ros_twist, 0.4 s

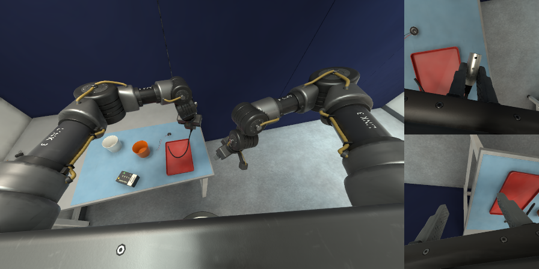R 424 -126 1019, 27 15 -95, -51 86 -1, 82. L 595 18 1019, 30 -8 -95, -25 -97 0, 17. Base. Camera 124 -5 1588, 59 -4 -81, -6 -100 0

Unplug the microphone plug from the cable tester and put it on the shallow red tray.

right_twist: {linear: {x: 0.000, y: 0.000, z: 0.000}, angular: {x: 0.00, y: 0.00, z: 0.00}}
right_gripper: {position: 0.082}
left_twist: {linear: {x: -0.001, y: -0.001, z: -0.085}, angular: {x: 0.00, y: 0.00, z: 0.00}}
left_gripper: {position: 0.000}
cmd_vel: {linear: {x: 0.000, y: 0.000}, angular: {z: 0.000}}
